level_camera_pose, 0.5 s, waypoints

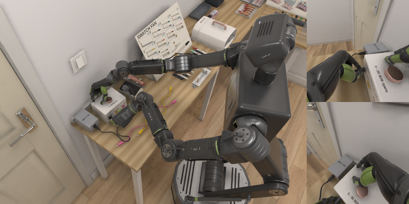R -275 1019 771, -17 85 -50, -95 0 33, 18, tips 14 24 124, 15 69 125, 7 43 75, -10 40 66, -22 39 59. L -198 1082 702, -51 79 33, 54 0 84, 0, tips 15 -36 124, 16 -56 126, 6 -45 63, -10 -43 56, -22 -42 51. Base. Camera 1119, 1 80 60, 100 -1 0
R431755443483585450405500533018t500500500i500500500m500500500r500500500l500500500 L451771425449579533554500584000t500500500i500500500m500500500r500500500l500500500 B500500500

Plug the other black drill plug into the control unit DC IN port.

R431755443483585450405500533019t499499501r500499500 L449771427449579534555500583000t509472488i506531484
